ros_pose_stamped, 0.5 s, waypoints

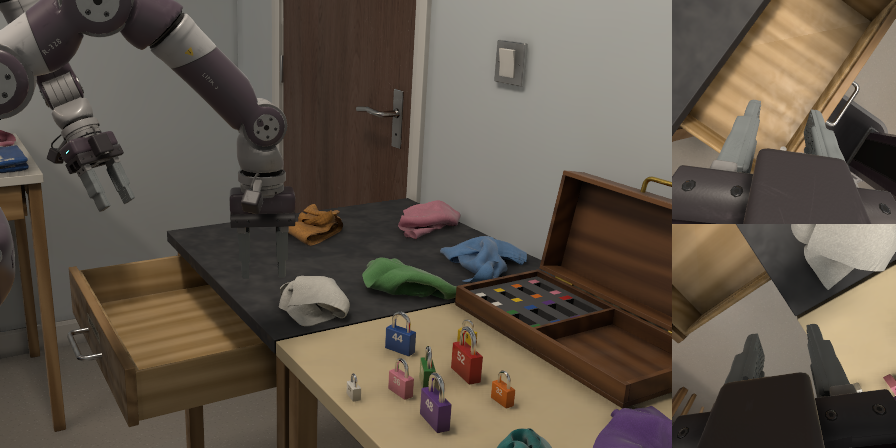R 483 -265 931, 1 0 -100, 93 -37 1, 44. L 346 110 956, 27 -47 -84, -90 -43 -4, 45. Base. Camera 55 -1279 1363, 45 83 -31, 88 -47 2
right_pose: {position: {x: 0.4831, y: -0.2655, z: 0.9308}, orientation: {x: 0.826, y: 0.563, z: 0.002, w: 0.003}}
right_gripper: {position: 0.0437}
left_pose: {position: {x: 0.3462, y: 0.1097, z: 0.9558}, orientation: {x: 0.808, y: -0.517, z: 0.250, w: 0.133}}
left_gripper: {position: 0.0448}
base: {forward: 0.0000, left: 0.0000, turn_left: 0.000}

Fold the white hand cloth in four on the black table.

right_pose: {position: {x: 0.4870, y: -0.2650, z: 0.9159}, orientation: {x: 0.742, y: 0.671, z: 0.004, w: 0.006}}
right_gripper: {position: 0.0407}
left_pose: {position: {x: 0.3863, y: 0.1531, z: 0.9841}, orientation: {x: 0.810, y: -0.426, z: 0.364, w: 0.175}}
left_gripper: {position: 0.0482}
base: {forward: 0.0001, left: 0.0001, turn_left: 0.000}
